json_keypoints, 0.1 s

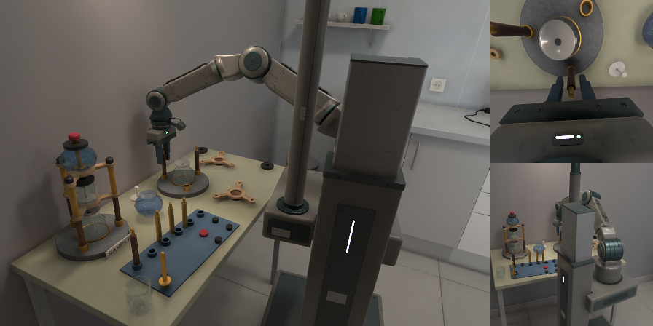R 108 656 101, 0 0 -100, -100 9 0, 31. Base. Camera -848 70 622, 86 25 -44, 30 -95 4
{"arm": {"points": [108.4, 656.1, 221.3, 133.5, 653.8, 101.2, 82.5, 658.1, 101.4]}, "base": [0.0, 0.0, 0.000]}

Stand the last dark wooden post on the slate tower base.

{"arm": {"points": [108.4, 656.4, 237.0, 133.5, 654.0, 116.9, 82.5, 658.4, 117.1]}, "base": [-0.1, 0.0, 0.000]}
